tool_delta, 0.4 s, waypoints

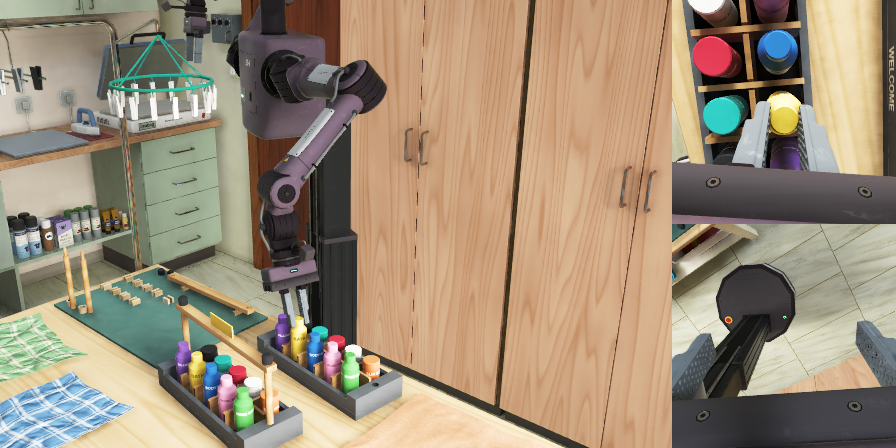R -436 261 2198, -9 99 -10, -39 6 92, 110. L -83 705 1338, 18 94 -29, -85 0 -52, 21. Base. Camera 827, 0 34 94, 100 0 0

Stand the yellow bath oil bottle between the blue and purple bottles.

R500501500500500500500 L494500514500500500517 B500500500
